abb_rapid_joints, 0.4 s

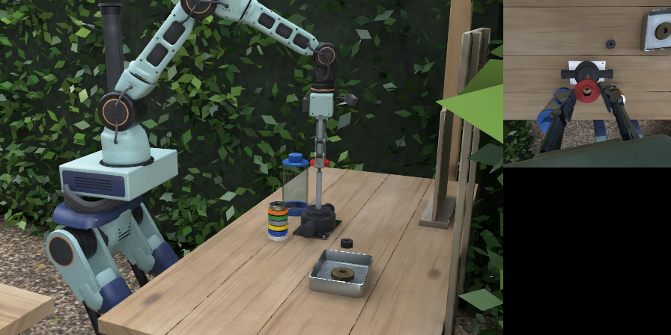R joints -11 33 13 88 -7 61 15, 536 186 972, -1 0 -100, 18 -98 0, 52. Torso joints 337. Base. Camera 877 -1241 1344, -34 90 -26, 93 35 -1
MoveAbsJ [-11.2,32.8,12.6,87.7,-7.5,60.9,15.3], vmax, fine, tool0;
g_MoveTo 52.1;
Set_torso [336.6];
Set_base [0.0,0.0,0.0];

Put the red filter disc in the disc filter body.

MoveAbsJ [-11.6,35.8,11.9,90.3,-8.2,55.3,15.8], vmax, fine, tool0;
g_MoveTo 42.9;
Set_base [-0.1,0.0,0.0];
